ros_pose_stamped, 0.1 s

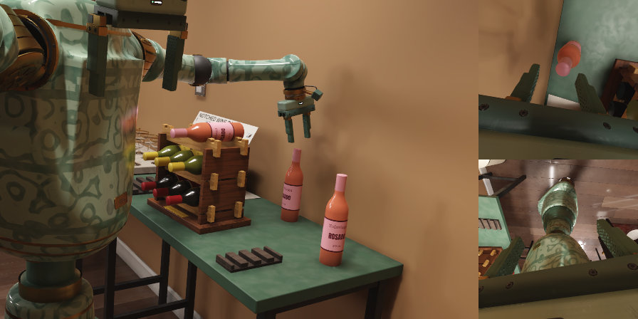R 277 -269 451, -9 12 -99, -48 -88 -7, 110. L 456 643 275, 20 11 -97, -71 -67 -22, 55. Base. Camera 524 -883 495, -16 97 -20, 98 18 9
right_pose: {position: {x: 0.2766, y: -0.2685, z: 0.4512}, orientation: {x: -0.967, y: 0.244, z: 0.061, w: 0.049}}
right_gripper: {position: 0.1100}
left_pose: {position: {x: 0.4563, y: 0.6435, z: 0.2754}, orientation: {x: -0.910, y: 0.398, z: -0.072, w: 0.091}}
left_gripper: {position: 0.0549}
base: {forward: 0.0000, left: 0.0000, turn_left: 0.000}

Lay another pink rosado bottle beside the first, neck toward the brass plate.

right_pose: {position: {x: 0.2773, y: -0.2687, z: 0.4510}, orientation: {x: -0.967, y: 0.244, z: 0.061, w: 0.049}}
left_pose: {position: {x: 0.4528, y: 0.6480, z: 0.2692}, orientation: {x: -0.927, y: 0.372, z: -0.033, w: 0.038}}
